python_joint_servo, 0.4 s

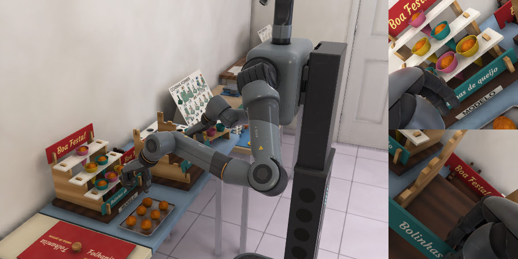R joints 12 16 -72 120 -15 -99 71, 344 59 112, -8 0 -100, 100 3 -8, 1, tips 17 37 123, 24 54 125, 6 54 124, -13 54 120. L joints -29 41 3 131 27 -60 19, 410 378 112, -1 0 -100, -100 -3 1, 46, tips 16 -15 124, 26 -78 125, 6 -78 124, -13 -40 67. Torso joints 741. Base. Camera -256 1287 837, 40 -81 -42, -90 -44 -1
right.servo_j([0.217, 0.272, -1.255, 2.093, -0.260, -1.729, 1.247])
right.gripper.move(0.001)
right.move_thumb(0.017, 0.037, 0.123)
right.move_index(0.024, 0.054, 0.125)
right.move_middle(0.006, 0.054, 0.124)
right.move_ring(-0.013, 0.054, 0.120)
left.servo_j([-0.510, 0.710, 0.049, 2.279, 0.479, -1.051, 0.340])
left.gripper.move(0.046)
left.move_thumb(0.016, -0.015, 0.124)
left.move_index(0.026, -0.078, 0.125)
left.move_middle(0.006, -0.078, 0.124)
left.move_ring(-0.013, -0.040, 0.067)
torso.move(0.741)
base.move(0.000, 0.000, 0.000)

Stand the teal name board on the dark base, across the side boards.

right.servo_j([0.229, 0.317, -1.290, 2.092, -0.260, -1.660, 1.243])
right.gripper.move(0.000)
right.move_thumb(0.019, 0.056, 0.116)
right.move_index(0.023, 0.043, 0.120)
right.move_middle(0.006, 0.048, 0.121)
right.move_ring(-0.013, 0.053, 0.120)
left.servo_j([-0.510, 0.710, 0.050, 2.279, 0.480, -1.050, 0.339])
